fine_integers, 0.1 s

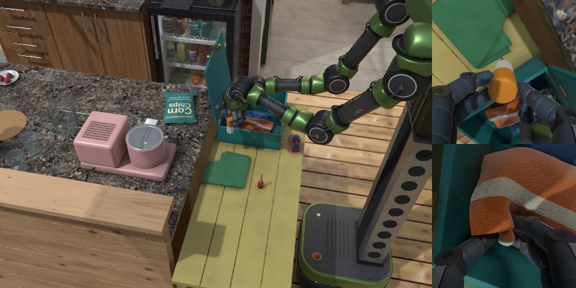R 655 -145 81, 13 0 -99, -91 -40 -12, 4, tips 0 -10 146, 12 13 147, -12 9 148. L 654 -12 214, 0 0 -100, 74 -67 0, 24, tips 0 21 145, 12 -21 146, -12 -19 146. Base. Camera 441 1347 1472, 14 -68 -72, -98 -20 -1
65458,-14493,8137,-25654,16801,-1622,437,0,-1049,14559,1152,1334,14677,-1151,861,14757,65369,-1204,21435,28665,12740,-21,2421,0,2119,14523,1152,-2101,14647,-1151,-1923,14607,0,0,0

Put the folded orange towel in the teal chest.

65688,-13486,8246,-25677,16493,-1969,0,0,1856,12840,1152,-938,13574,-1152,-1633,13462,65373,-1209,21442,28667,12742,-20,895,0,1105,14218,1152,-1076,14328,-1151,-1185,14398,1,-10,-1
